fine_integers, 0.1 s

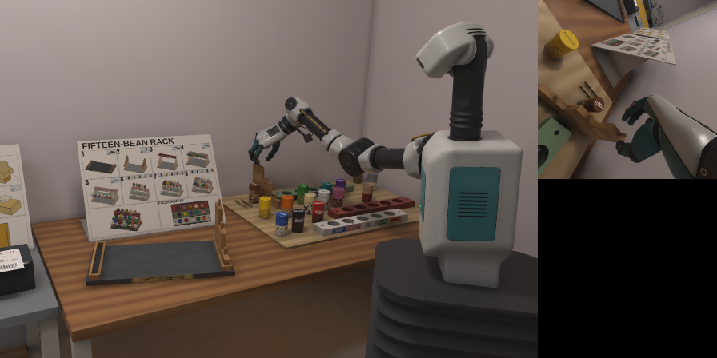R 577 -653 157, 33 -38 -86, 75 66 0, 36, tips 14 21 124, 24 72 125, 6 72 125, -10 40 66, -21 39 59. Base. Camera 231 1114 612, 17 -94 -28, -98 -19 4
57735,-65324,15692,10980,24092,-2961,3595,1439,2136,12430,2367,7229,12540,629,7233,12535,-969,3997,6618,-2126,3854,5921,0,0,0

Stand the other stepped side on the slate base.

57645,-65365,14881,10985,24092,-2960,3616,1451,2120,12431,2364,7231,12538,626,7267,12532,-975,3995,6629,-2071,3876,5858,2,-11,0
